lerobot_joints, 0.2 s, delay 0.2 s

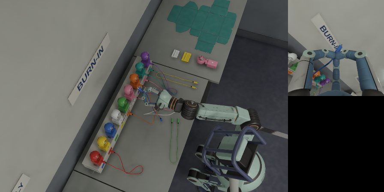R joints -26 -17 78 -66 31 116, 547 79 599, 100 -5 -1, -4 -87 49, 1, tips 0 -10 132, 5 3 130, -8 6 132. Torso joints 53. Base. Camera 211 709 1868, 22 -42 -88, -92 -40 -4
{"j1.pos": -26.1, "j2.pos": -17.4, "j3.pos": 78.4, "j4.pos": -65.6, "j5.pos": 31.2, "j6.pos": 116.2, "grip.pos": 1, "thumb_x.pos": 0.0, "thumb_y.pos": -9.9, "thumb_z.pos": 132.2, "index_x.pos": 4.9, "index_y.pos": 2.6, "index_z.pos": 130.3, "middle_x.pos": -8.0, "middle_y.pos": 5.6, "middle_z.pos": 132.4, "t1.pos": 53.0, "forward.pos": 0.0, "left.pos": 0.0, "turn_left.pos": 0.0}

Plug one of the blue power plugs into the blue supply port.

{"j1.pos": -26.5, "j2.pos": -13.4, "j3.pos": 67.0, "j4.pos": -72.7, "j5.pos": 26.1, "j6.pos": 130.4, "grip.pos": 0, "thumb_x.pos": 0.0, "thumb_y.pos": -1.1, "thumb_z.pos": 125.9, "index_x.pos": -4.0, "index_y.pos": -2.4, "index_z.pos": 123.0, "middle_x.pos": 3.9, "middle_y.pos": -2.5, "middle_z.pos": 122.1, "t1.pos": 53.0, "forward.pos": -0.1, "left.pos": -0.1, "turn_left.pos": 0.0}
